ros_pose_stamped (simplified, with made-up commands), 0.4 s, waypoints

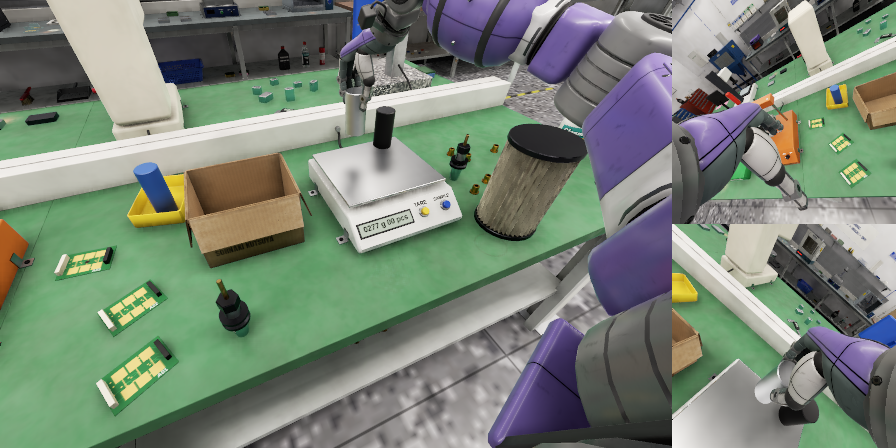R 596 -505 926, 0 0 -100, 99 -17 0, 35, tips 16 22 124, 20 72 126, 3 71 125, -12 64 121. L 471 120 1102, 0 0 -100, -100 0 0, 96, tips 15 12 123, 21 -106 124, 4 -106 125, -13 -107 122. Camera 186 -57 1157, 52 -50 -69, -69 -72 0
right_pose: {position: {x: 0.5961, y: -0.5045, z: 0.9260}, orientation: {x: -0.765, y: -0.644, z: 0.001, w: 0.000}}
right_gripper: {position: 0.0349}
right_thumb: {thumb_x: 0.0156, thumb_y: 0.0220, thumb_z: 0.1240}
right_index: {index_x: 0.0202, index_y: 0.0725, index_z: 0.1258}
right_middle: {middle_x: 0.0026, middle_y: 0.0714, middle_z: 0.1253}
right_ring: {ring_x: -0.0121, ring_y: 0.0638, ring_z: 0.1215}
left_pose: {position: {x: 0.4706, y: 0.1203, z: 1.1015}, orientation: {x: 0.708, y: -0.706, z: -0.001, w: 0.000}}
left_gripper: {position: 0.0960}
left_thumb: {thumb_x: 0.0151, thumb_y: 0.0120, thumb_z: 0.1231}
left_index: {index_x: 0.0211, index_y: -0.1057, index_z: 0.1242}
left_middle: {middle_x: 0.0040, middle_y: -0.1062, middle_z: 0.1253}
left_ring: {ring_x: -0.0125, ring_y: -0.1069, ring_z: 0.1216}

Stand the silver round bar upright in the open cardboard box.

right_pose: {position: {x: 0.5965, y: -0.4656, z: 0.9323}, orientation: {x: -0.735, y: -0.678, z: 0.001, w: 0.000}}
right_gripper: {position: 0.0199}
right_thumb: {thumb_x: 0.0195, thumb_y: 0.0619, thumb_z: 0.1071}
right_index: {index_x: 0.0199, index_y: 0.0437, index_z: 0.1165}
right_middle: {middle_x: 0.0039, middle_y: 0.0563, middle_z: 0.1201}
right_ring: {ring_x: -0.0121, ring_y: 0.0637, ring_z: 0.1215}
left_pose: {position: {x: 0.4700, y: 0.1206, z: 1.1018}, orientation: {x: 0.708, y: -0.706, z: 0.000, w: 0.000}}
